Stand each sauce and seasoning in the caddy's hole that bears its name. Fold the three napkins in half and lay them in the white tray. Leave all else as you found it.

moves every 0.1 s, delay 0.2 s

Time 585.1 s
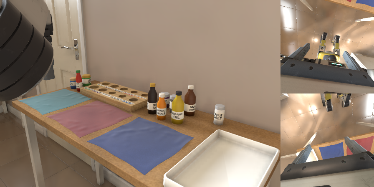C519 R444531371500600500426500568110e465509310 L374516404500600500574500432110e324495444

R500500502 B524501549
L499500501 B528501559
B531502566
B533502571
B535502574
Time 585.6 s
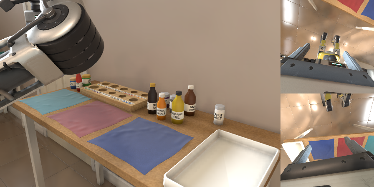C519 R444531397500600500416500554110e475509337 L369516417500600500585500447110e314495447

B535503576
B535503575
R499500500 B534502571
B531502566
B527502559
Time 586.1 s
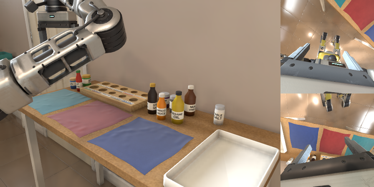C519 R435531438500600500404500528110e481509388 L357516436500600500596500473110e296495449

B523501551
B519501540
B514500529
B508500516
R501500498 L501500500 B504500503
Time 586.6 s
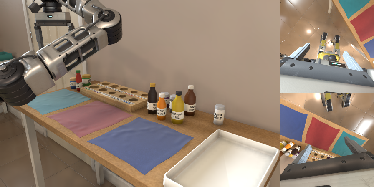C519 R422531464500600500400500508110e476509427 L346516446500600500600500492110e282495447

B508500488
L501500500 B519499473
B531499458
R502501502 B540498446
L501500501 B546498437
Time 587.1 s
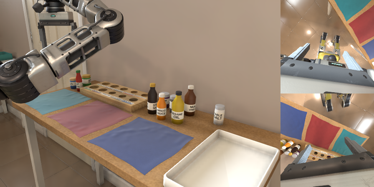C519 R426531467500600500401500512110e477509431 L349516453500600500599500488110e284495454

B550497432
B551497431
B548497434
B543497440
B535498450
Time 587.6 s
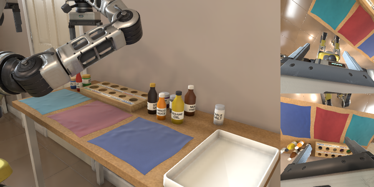C519 R451531476500600500407500536110e491509428 L373516482500600500593500464110e308495496

B526499464
B515500479
R498499500
L498500499
hold
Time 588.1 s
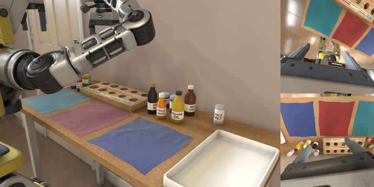C519 R466531478500600500413500549110e500509423 L389516495500600500587500451110e331495522

hold
hold
hold
hold
R501500500500502500460
R501501500501505500500e499496495
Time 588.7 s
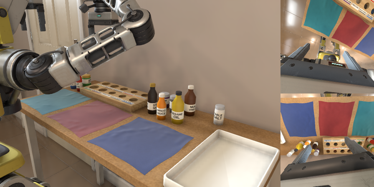C519 R465531478500600500413500549110e499509424 L388516494500600500587500451110e331495521

R502501501502508499500e498492491
R503501501502511499500e497490489
R504502501502514499500e497490488
R504502501503515499500e497491488
R505502501503516499500e497492488
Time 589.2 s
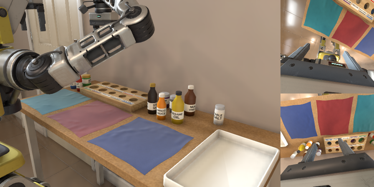C519 R466531478501600502419500559070e499506420 L388516494500600500587500451110e331495521

R505502501503517499500e498495491
R505502501503517499500e499498493
R505502502503517500500e500499494
R505502502504517500500
R505502501504517500500
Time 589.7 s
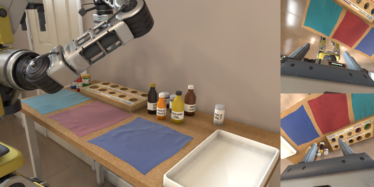C519 R468533479504600506441497581070e497503415 L388516494500600500587500451110e331495521

R505502501503517500500
R505502501503517500500
R505502502504516500500
R505502501504516500500
R505503501504517500500
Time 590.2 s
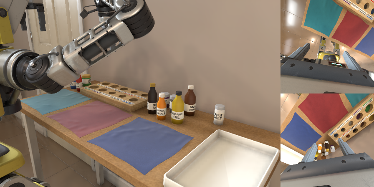C519 R471534479507599511471492595070e498503412 L388516494500600500587500451110e331495521

R505502501504517500500
R504502501504517501500e499498494
R504502502505517501500
R505502501505516501500
R506502501504516501500
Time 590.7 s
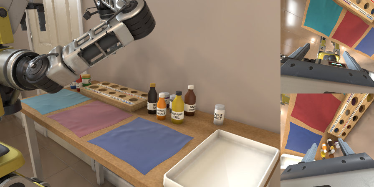C519 R474535480511598516502484599070e498503410 L388516494500600500587500451110e331495521

R505502501504516501500
R505502501505517501500
R505502501505517502500
R505502502505516502500
R505502502505516501500e499498495
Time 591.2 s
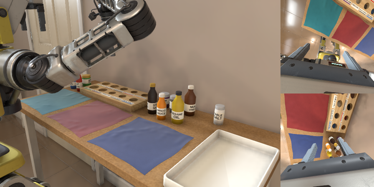C519 R477536481515597520533476591070e498504407 L388516494500600500587500451110e331495521

R505502501505516502500
R505502501505516502500
R505503501505516502500
R505502501505516502500
R505502501506516502500
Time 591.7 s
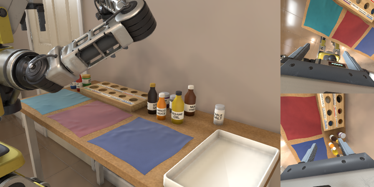C519 R479537481518595525560469574070e499504405 L388516494500600500587500451110e331495521

R505502501506516502500
R505502501506516503500
R505502501506516503500
R505502501506516503500
R505502501506516503500
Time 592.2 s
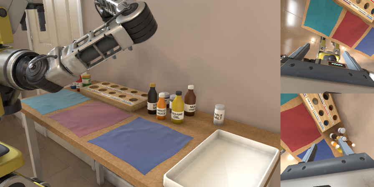C519 R482539482522593529581466548070e499505403 L388516494500600500587500451110e331495521

R505502501506516503500
R505502502506515503500
R505502501507515503500
R505502501507515503500
R505501501506515503500
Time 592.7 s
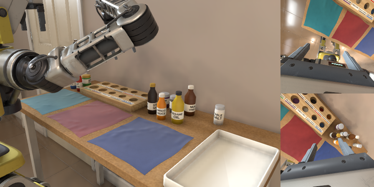C519 R485540483526591531592467520070e500507402 L388516494500600500587500451110e331495521

R504501501505513502500
R503502501505510502500
R502501500504507502500
R502501500502505501500
R501500500501503500500
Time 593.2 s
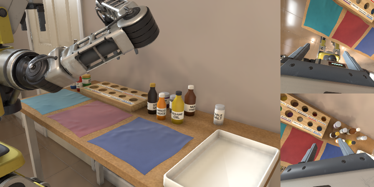C519 R487541483530589535595472489070e500508400 L388516494500600500587500451110e331495521

hold
R500500500
hold
hold
R503502498501502500500
R507504496502504500500
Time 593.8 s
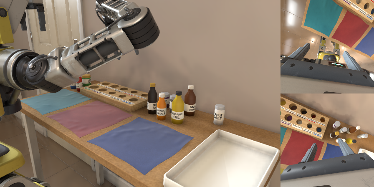C519 R488541483531588535595473484070e500508400 L388516494500600500587500451110e331495521

R511507493503506500500
R515509491505508500500
R520511489507510500500
R523514487507512499500e503520479
R525515485508513499500e501522479
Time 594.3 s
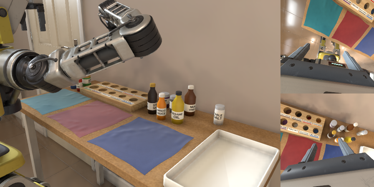C519 R494544480535586538593474472070e502513396 L388516494500600500587500451110e331495521

R525514485509513499500
R525515485509513499500
R525515485508513499500
R525515485508513499500
R525515484509513499500
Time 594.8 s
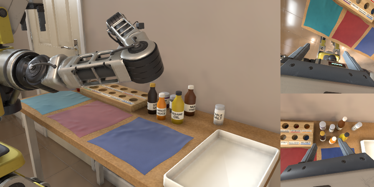C519 R507552472546579541582480447070e503527384 L388516494500600500587500451110e331495521

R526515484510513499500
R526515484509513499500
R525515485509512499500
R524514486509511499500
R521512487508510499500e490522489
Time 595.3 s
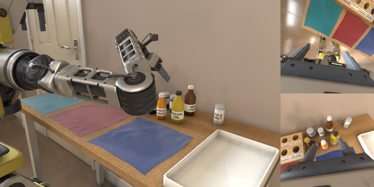C519 R521561463557571541566490426070e499543374 L388516494500600500587500451110e331495521

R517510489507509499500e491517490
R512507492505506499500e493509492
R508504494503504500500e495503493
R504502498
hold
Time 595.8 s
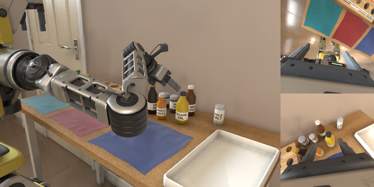C519 R531566457565565540554499416070e494553367 L388516494500600500587500451110e331495521

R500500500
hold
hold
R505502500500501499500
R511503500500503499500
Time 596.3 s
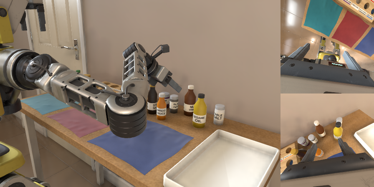C519 R531566457565565540553500415070e494553366 L388516494500600500587500451110e331495522

R517505500500505500500
R523506500500506500500
R528508500500507500500
R530509500500507500500
R527510501500506500500
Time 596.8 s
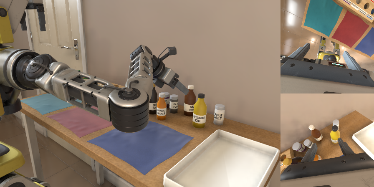C519 R540569457568564535546500411070e495550368 L388516494500600500587500451110e331495522

R522509502500505500500
R518510503
R516511505500501500500
R514512505
R513512505
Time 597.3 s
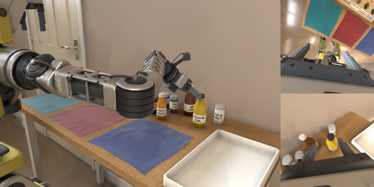C519 R553575458571565528537500407070e498545372 L388516494500600500587500451110e331495521

R511509504
R508507503
R504504502
hold
hold
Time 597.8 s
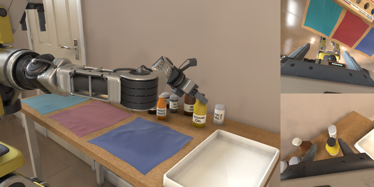C519 R559580460571565528537500407070e500542375 L388516494500600500587500451110e331495521

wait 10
R504500498
R509500495
R511500494
R510500495
R506500498
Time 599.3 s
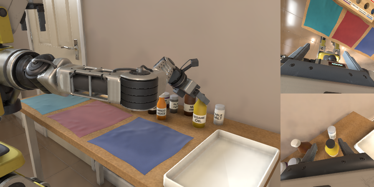C519 R561580460571565528537500407070e500542375 L388516494500600500587500451110e331495522

R502500499
hold
hold
R500500500501500500460
R500500500501500500460
R500500500500500500460
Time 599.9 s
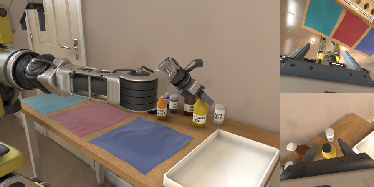C519 R564580458571565528537500407070e500542375 L388516494500600500587500451110e331495522

R500500500500500500463
hold
hold
hold
hold
R500494500
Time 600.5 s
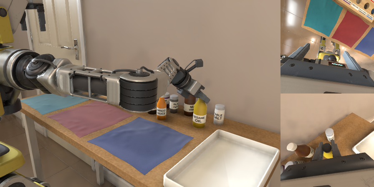C519 R564580458571564529537500407024e500542375 L388516494500600500587500451110e331495522

R499487500
R499477501
R500470501
R500465501
R499462501
R498461502
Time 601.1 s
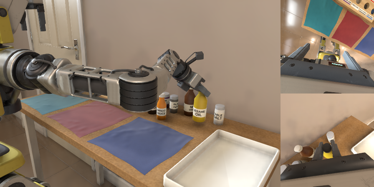C519 R564571458571565529537500407024e500542375 L388516494500600500587500451110e331495522

R495462505500499499500
R490465510500498499500
R484467516500496500500
R477473523500494500500
R472479528500493500500
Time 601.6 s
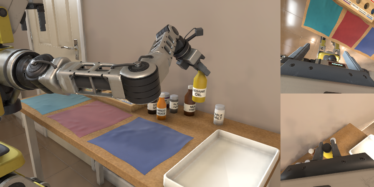C519 R561551461571564530539500408024e502537378 L388516494500600500587500451110e331495522

R469485531500492500500
R467489532500492500500
R466492532500491500500
R466493532500491500500
R467495533500491500500
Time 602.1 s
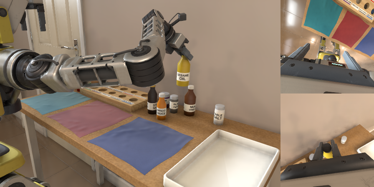C519 R546541476566565539551500414024e504529387 L388516494500600500587500451110e331495522

R467496534500491500500
R467499534500491500500
R467501533501490500500
R467502533501490500500e499488521
R467503534500490500500e498487524
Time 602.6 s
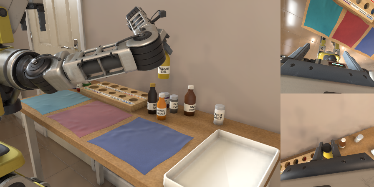C519 R528539494558565549565500424024e505522398 L388516494500600500587500451110e331495522

R467503534500490500500e497488526
R467503534500491500500e496489528
R468503533500491500500e495490529
R467504534500491500500e494492529
R468505534500491500500e493494530
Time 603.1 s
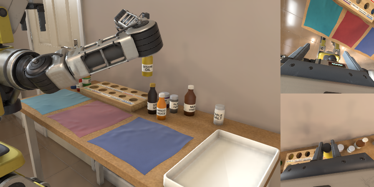C519 R510541513548564559578500437024e504515412 L388516494500600500587500451110e331495522

R468506534500491500500e492496530
R469506534501491500500e491497530
R469507534500491500500e489497531
R469507534500491499500
R469507534500492499500
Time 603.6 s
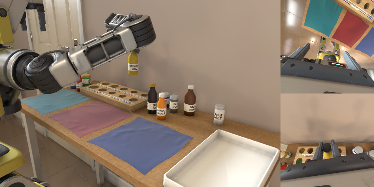C519 R492544532537565567587500451024e500512429 L388516494500600500587500451110e331495521

R469507534501492500500
R469507534501492500500
R470508533500492500500
R470508534500492500500e480504529
R470508534500492500500e478505529
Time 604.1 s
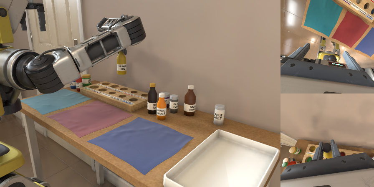C519 R475548551527564572594500465024e492513447 L388516494500600500587500451110e331495522

R469507534500492500500e477509528
R469507533500491500500e475510528
R470508533501492500500e473510526
R473508530501493500500
R477509525500494500500
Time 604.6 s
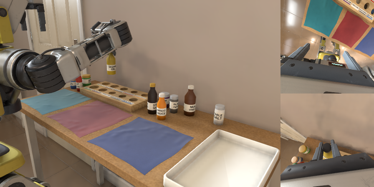C519 R458553570515565575598500481024e479517463 L388516494500600500587500451110e331495522

R485511518500495500500
R491516511
R497519505
R499520501
R500517499500499500500
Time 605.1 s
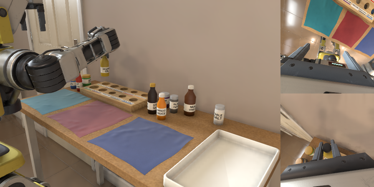C519 R447560583507565576600500490024e468524473 L388516494500600500587500451110e331495521

R500512499
R501507499
hold
hold
hold
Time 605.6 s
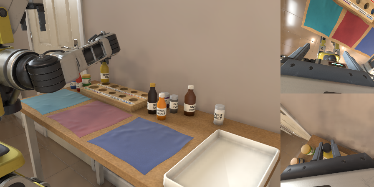C519 R447569583507564576600500491024e468528474 L388516494500600500587500451110e331495521

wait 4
R501502499
R503505498
R502507498
R501507499
R500507500
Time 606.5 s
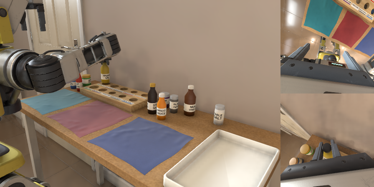C519 R448570583507564576600500491024e469529473 L388516494500600500587500451110e331495521

R500506500
hold
hold
hold
R500501499
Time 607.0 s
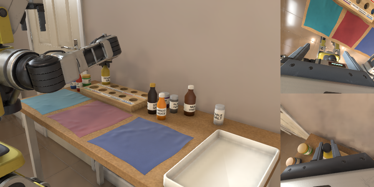C519 R448573582507564576600500491024e469530473 L388516494500600500587500451110e331495521

R500504499
R500506500
R499506500
R499505500
R500504499
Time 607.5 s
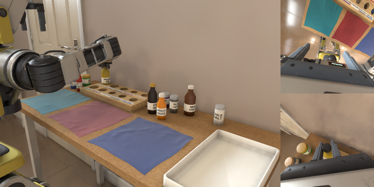C519 R448575582507564576600500491024e469531473 L388516494500600500587500451110e331495521

hold
R500501500
R500500500
hold
R500501500500500500536
hold
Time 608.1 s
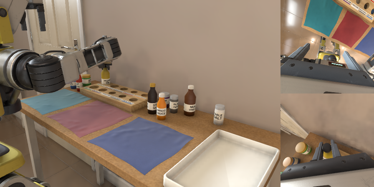C519 R448577582507564576600500491024e469532474 L388516494500600500587500451110e331495521

hold
hold
hold
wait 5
R500497496
R499493491
